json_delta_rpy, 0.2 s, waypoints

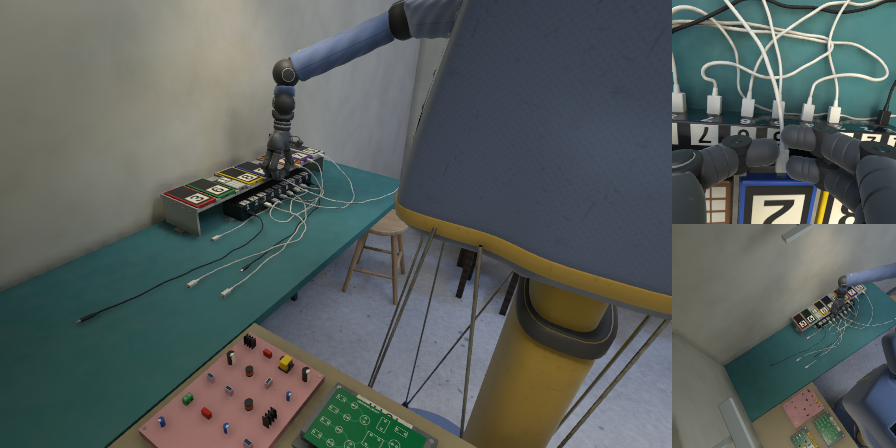R 771 -327 95, 1 14 -99, 0 99 14, 3, tips 0 -16 158, 15 7 160, -15 13 159. Base. Camera -7 686 629, 40 -77 -49, -87 -49 5

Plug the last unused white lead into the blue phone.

{"arm": {"position": {"x": 3.4, "y": 0.2, "z": -0.5}, "grip": 0.00, "thumb": {"thumb_x": 0.0, "thumb_y": 10.8, "thumb_z": -6.4}, "index": {"index_x": 0.0, "index_y": -9.0, "index_z": -5.7}, "middle": {"middle_x": 0.0, "middle_y": -8.1, "middle_z": -3.8}}, "base": {"forward": 0.0, "left": 0.1, "turn_left": 0.0}}
